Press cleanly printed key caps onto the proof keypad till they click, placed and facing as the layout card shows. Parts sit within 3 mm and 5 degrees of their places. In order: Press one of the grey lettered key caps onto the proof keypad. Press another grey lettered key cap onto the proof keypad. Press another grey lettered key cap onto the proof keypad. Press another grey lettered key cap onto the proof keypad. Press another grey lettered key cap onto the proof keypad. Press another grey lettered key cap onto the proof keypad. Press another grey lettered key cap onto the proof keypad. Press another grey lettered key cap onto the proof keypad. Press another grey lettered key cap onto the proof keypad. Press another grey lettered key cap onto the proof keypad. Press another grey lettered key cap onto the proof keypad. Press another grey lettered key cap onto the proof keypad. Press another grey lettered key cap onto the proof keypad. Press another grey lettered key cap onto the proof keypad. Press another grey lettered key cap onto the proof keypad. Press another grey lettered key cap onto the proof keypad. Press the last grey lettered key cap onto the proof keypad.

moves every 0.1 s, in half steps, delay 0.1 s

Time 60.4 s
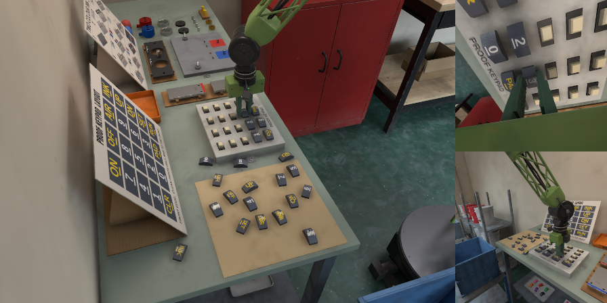C545 R515686474500600500404500471020e590535461

hold
R500500500
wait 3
R500500500500500500510
R500500500500500500506
hold
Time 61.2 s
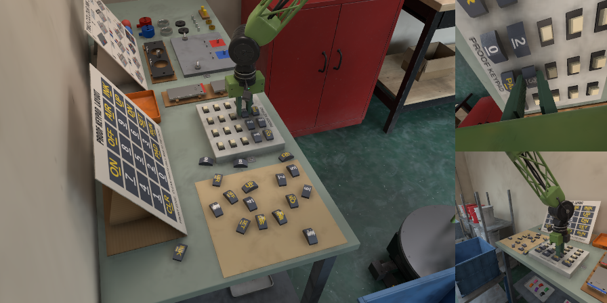C545 R515686474500600500404500471024e590535461

hold
R500494500
R500478500
R500466498
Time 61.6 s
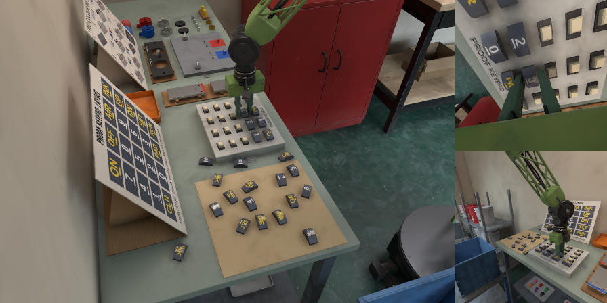C545 R515685474500600500404500471027e591535461

R499466492500498500500
R498476478500494500512
R499486446500488500500
R498494413500480500521
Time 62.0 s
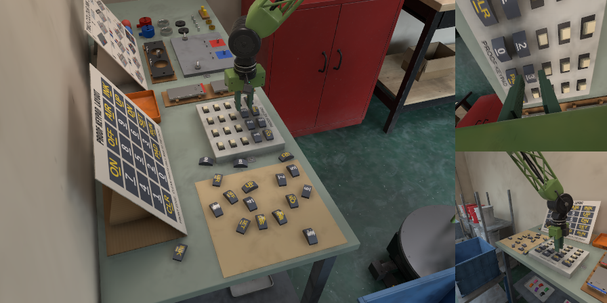C545 R515678470500600500405500468030e593531459

R497498387500474500500
R496500373500470500500
R497500367500470500500
R497502367500470500500
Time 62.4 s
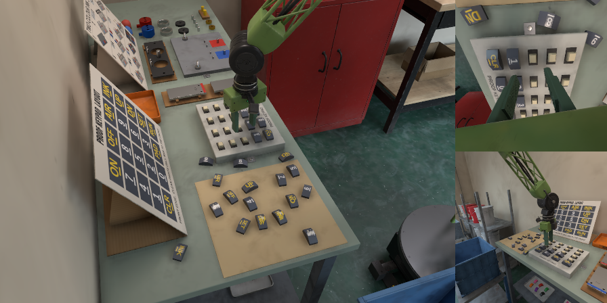C545 R515678445500600500414500450048e593529444

R496500369500468500500
R496500369498468500500
R494502369498470500500
R495506367500470500500
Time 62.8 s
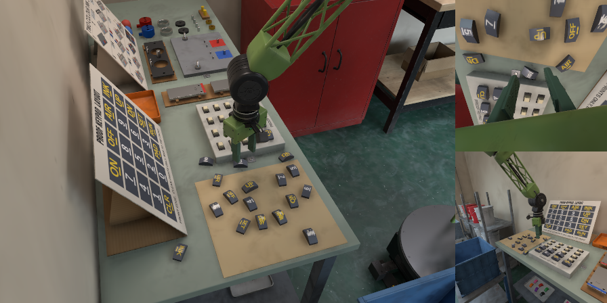C545 R514678416500600500428500431048e593530426

R497516367500470500500
R496526369500470500500
R498536375498470500500
R496534389498474500500
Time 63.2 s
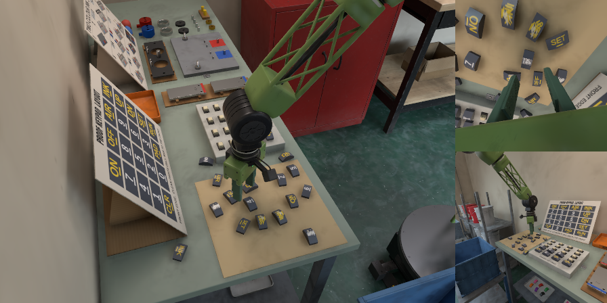C545 R513682387500600501446501416048e592535407

R497526421500482500500
R498516454500490500500
hold
R500500498
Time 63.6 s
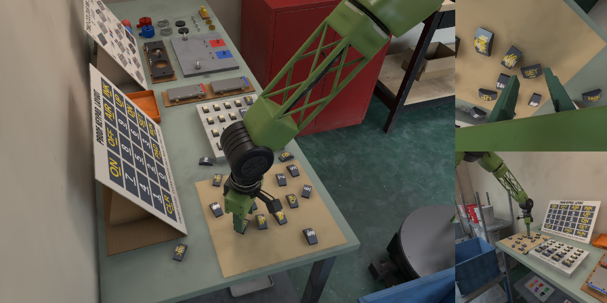C545 R512687372501600501456501410048e590542395

hold
hold
R500510500
R500518500
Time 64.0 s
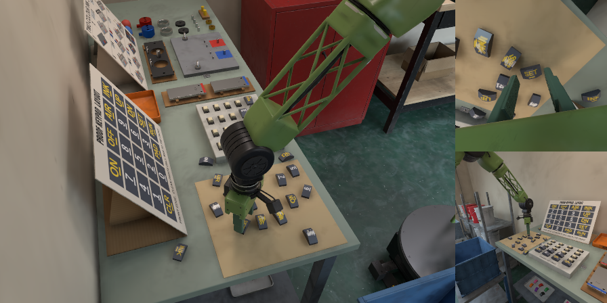C545 R512687372500600500456500410048e590542395

R498524500
R500522500
R500516500
R500508500500500502482
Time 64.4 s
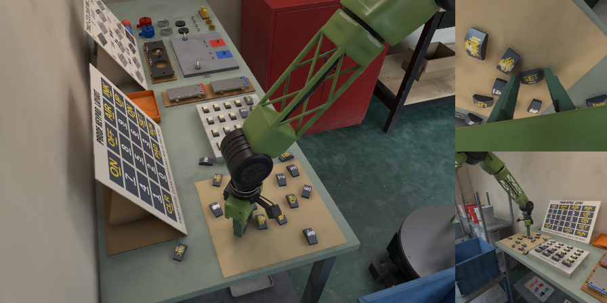C545 R512692372501600500456501410048e589545394

hold
hold
hold
R500496504
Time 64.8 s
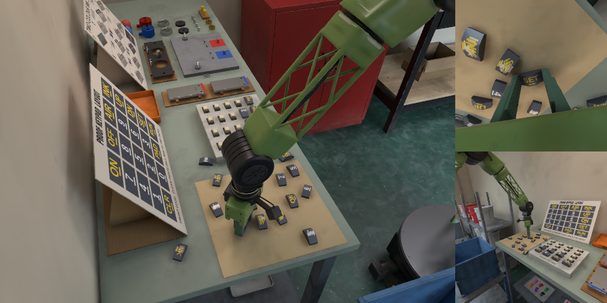C545 R512693372500600500456500410040e589545394

R500478518500510500500
R500458538500524500500
R499442572500542500500
R499440600500558498500
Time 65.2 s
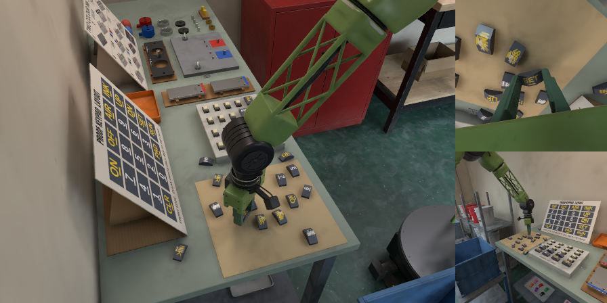C545 R512686378499600500445500417040e590541397

R497450618498568498500
R498468622500572500500
R498484624502574500500
R500494625500574500500
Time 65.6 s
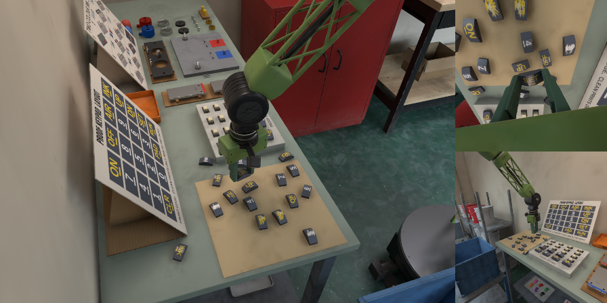C545 R512677404500600500411500455040e592532414

R498500624500574500500
R498500624500574500500
R498500622500572498500
R498500624502572498500
